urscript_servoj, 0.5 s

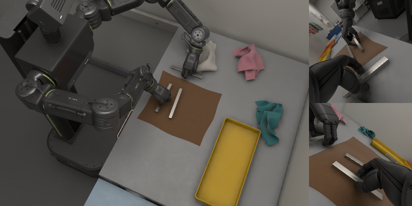R joints 100 1 -115 102 54 -68 118, 471 109 865, 0 14 -99, 100 -2 0, 9, tips 12 28 105, 20 49 105, 5 49 105, -9 36 47, -18 35 43. L joints 93 59 -110 82 133 -63 -81, 514 282 864, 0 0 -100, -2 100 0, 34, tips 13 -16 105, 20 -62 105, 5 -63 105, -8 -34 55, -18 -33 50. Torso joints 664. Base. Camera 739 -562 2172, -20 42 -88, 91 41 -1
servoj([1.7481, 0.0252, -2.0099, 1.7859, 0.9413, -1.1929, 2.0675]) # right
rq_move(228) # right
set_thumb([0.012, 0.028, 0.105]) # right
set_index([0.020, 0.049, 0.105]) # right
set_middle([0.005, 0.049, 0.105]) # right
set_ring([-0.009, 0.036, 0.047]) # right
set_little([-0.018, 0.035, 0.043]) # right
servoj([1.6268, 1.0246, -1.9185, 1.4349, 2.3162, -1.0920, -1.4221]) # left
rq_move(148) # left
set_thumb([0.013, -0.016, 0.105]) # left
set_index([0.020, -0.062, 0.105]) # left
set_middle([0.005, -0.063, 0.105]) # left
set_ring([-0.008, -0.034, 0.055]) # left
set_little([-0.018, -0.033, 0.050]) # left
set_torso([0.664])
set_base([0.000, 0.000, 0.0000])

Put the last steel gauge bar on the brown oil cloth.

servoj([1.7447, 0.0250, -2.0120, 1.7838, 0.9377, -1.1919, 2.0684]) # right
rq_move(255) # right
set_thumb([0.012, 0.027, 0.105]) # right
set_index([0.020, 0.050, 0.105]) # right
set_middle([0.005, 0.050, 0.105]) # right
servoj([1.6233, 1.0250, -1.9180, 1.4339, 2.3153, -1.0898, -1.4243]) # left
rq_move(178) # left
set_thumb([0.013, -0.021, 0.105]) # left
set_index([0.020, -0.058, 0.105]) # left
set_middle([0.005, -0.058, 0.105]) # left
set_little([-0.017, -0.033, 0.050]) # left
